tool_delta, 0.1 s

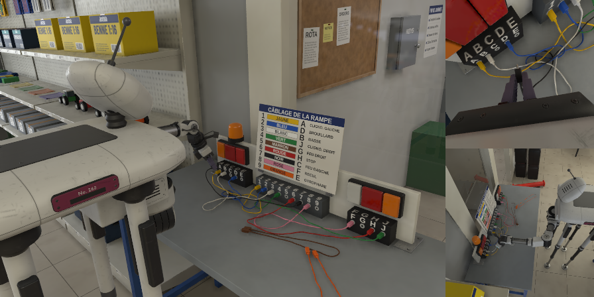R -83 668 1565, 40 90 15, 37 0 -93, 12. Base. Camera 800, -2 35 94, 100 6 0

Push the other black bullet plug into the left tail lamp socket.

R513476525515500471488 B500500500
